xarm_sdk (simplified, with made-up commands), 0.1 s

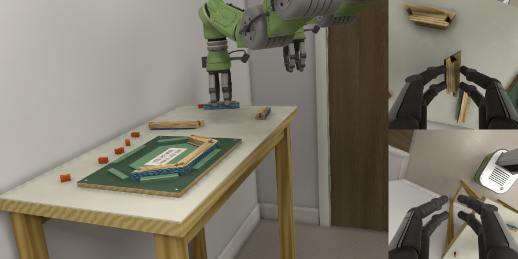R 300 -511 110, 0 0 -100, -47 88 0, 17, tips 18 -17 147, 18 16 147, -18 16 146, -18 -17 147. L 440 -167 66, 0 0 -100, -25 97 -1, 23, tips 18 19 146, 18 -20 146, -18 -20 146, -18 19 146. Base. Camera -62 1024 326, 44 -86 -25, -90 -43 -9
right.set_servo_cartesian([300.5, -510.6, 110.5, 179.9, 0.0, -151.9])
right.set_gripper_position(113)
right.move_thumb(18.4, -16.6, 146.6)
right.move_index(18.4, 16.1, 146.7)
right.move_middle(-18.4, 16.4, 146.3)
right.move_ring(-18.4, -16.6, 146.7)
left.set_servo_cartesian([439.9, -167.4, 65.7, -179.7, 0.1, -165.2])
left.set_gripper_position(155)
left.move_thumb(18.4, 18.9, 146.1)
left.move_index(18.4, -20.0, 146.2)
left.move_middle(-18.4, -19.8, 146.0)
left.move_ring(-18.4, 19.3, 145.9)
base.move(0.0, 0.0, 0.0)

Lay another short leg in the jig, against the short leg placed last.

right.set_servo_cartesian([300.6, -510.2, 110.8, 180.0, 0.0, -151.9])
right.move_thumb(18.4, -16.9, 147.0)
right.move_index(18.4, 16.4, 146.8)
right.move_middle(-18.4, 17.0, 146.9)
right.move_ring(-18.4, -16.6, 147.0)
left.set_servo_cartesian([444.2, -111.6, 67.0, -180.2, -0.2, -170.2])
left.set_gripper_position(52)
left.move_thumb(18.4, 13.1, 144.4)
left.move_index(18.4, -12.0, 143.2)
left.move_middle(-18.4, -11.9, 144.0)
left.move_ring(-18.4, 12.3, 143.9)
